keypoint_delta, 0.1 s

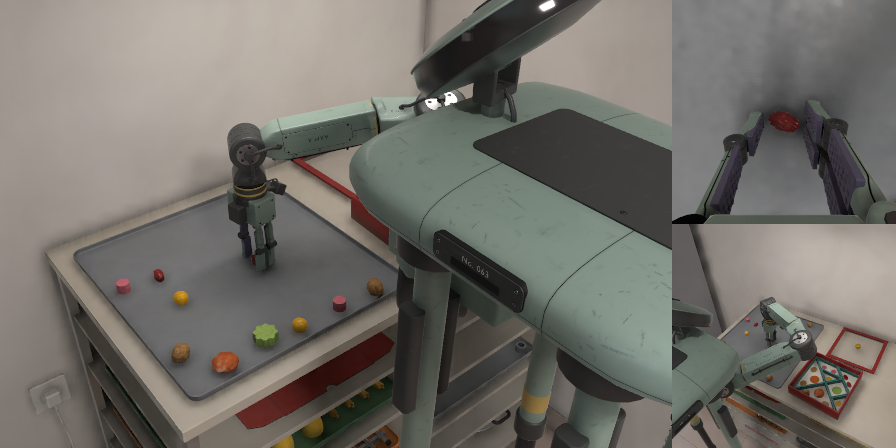R -170 841 1154, 0 100 0, 74 0 -68, 42. Base. Camera 868, 0 55 83, 100 1 0

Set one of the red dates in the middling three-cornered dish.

R500500500511500490489499510 B500500500
